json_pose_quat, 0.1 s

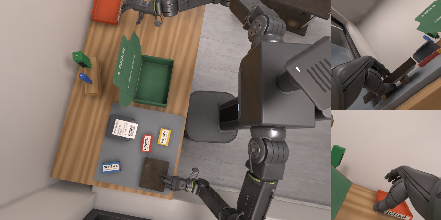R 602 -362 1024, 58 13 -80, 79 -31 52, 68, tips 13 -1 104, 18 80 106, 4 80 106, -11 80 102, -23 78 91. L 399 389 863, 88 -14 -45, -44 7 -89, 14, tips 14 -21 104, 20 -47 106, 5 -48 106, -9 -35 47, -18 -35 43. Base. Camera 420 180 1865, -1 -13 -99, -100 -6 2
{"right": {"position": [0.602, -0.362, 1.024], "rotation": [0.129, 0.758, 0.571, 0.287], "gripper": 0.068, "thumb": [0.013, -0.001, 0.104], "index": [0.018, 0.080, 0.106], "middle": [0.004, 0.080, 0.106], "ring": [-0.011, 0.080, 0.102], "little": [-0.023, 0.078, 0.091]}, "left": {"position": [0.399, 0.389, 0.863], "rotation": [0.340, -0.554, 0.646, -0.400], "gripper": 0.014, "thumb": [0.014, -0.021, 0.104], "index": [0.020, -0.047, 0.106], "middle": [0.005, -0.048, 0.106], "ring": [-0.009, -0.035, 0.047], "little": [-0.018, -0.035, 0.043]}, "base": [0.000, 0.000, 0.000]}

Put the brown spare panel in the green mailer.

{"right": {"position": [0.603, -0.362, 1.024], "middle": [0.004, 0.079, 0.106], "little": [-0.024, 0.081, 0.089]}, "left": {"position": [0.397, 0.390, 0.887], "rotation": [0.330, -0.560, 0.654, -0.387], "gripper": 0.000, "thumb": [0.017, -0.058, 0.086], "index": [0.013, -0.020, 0.091], "middle": [0.004, -0.026, 0.092], "little": [-0.018, -0.035, 0.042]}}
